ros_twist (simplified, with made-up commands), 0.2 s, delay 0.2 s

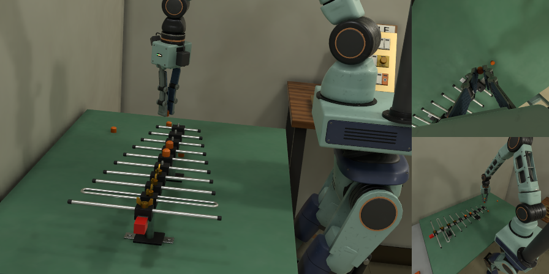R 490 -93 148, 3 -2 -100, -55 -84 0, 17. Base. Camera 275 1578 658, 6 -94 -33, -99 -9 8

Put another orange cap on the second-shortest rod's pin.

twist: {linear: {x: -0.076, y: 0.179, z: 0.053}, angular: {x: 0.00, y: 0.00, z: 0.00}}
gripper: {position: 0.000}
cmd_vel: {linear: {x: 0.000, y: 0.000}, angular: {z: 0.00}}
